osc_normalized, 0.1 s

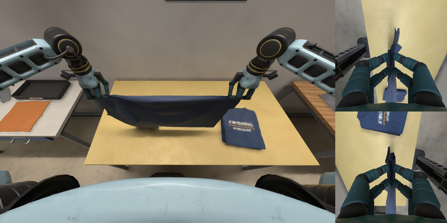R 451 -301 448, 0 0 -100, -100 0 0, 2, tips 18 -10 129, 19 9 129, -19 8 129, -19 -10 129. L 453 290 448, 0 0 -100, 100 0 0, 2, tips 18 10 129, 19 -8 128, -19 -8 129, -19 8 129. Base. Head 0 57. Camera 124 0 831, 54 0 -84, 0 -100 0

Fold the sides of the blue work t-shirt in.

[-0.047, 0.001, 0.053, 0.000, 0.000, 0.000, 1.00, 0.000, 0.000, 0.000, 0.000, 0.000, 0.000, 0.000, 0.000, 0.000, 0.000, 0.000, 0.000, -0.044, 0.005, 0.054, 0.000, 0.000, 0.000, 1.00, 0.000, 0.000, 0.000, 0.000, 0.000, 0.000, 0.000, 0.000, 0.000, 0.000, 0.000, 0.000, 0.000, 0.000, 0.000, 0.000, 0.000]
